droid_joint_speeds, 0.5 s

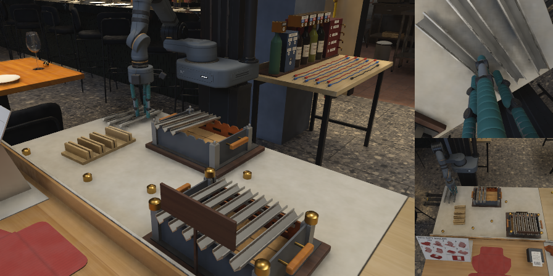R joints 84 -103 35 128 -6 20 11, 356 -59 29, 0 0 -100, 7 -100 0, 36. Torso joints 723. Base. Camera 1200 1071 544, -67 -61 -41, -67 74 0

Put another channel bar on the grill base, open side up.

[-0.22, -0.10, -0.37, -0.15, -0.14, 0.60, 0.16, 0.78, 0.000, 0.000, 0.000, 0.000]
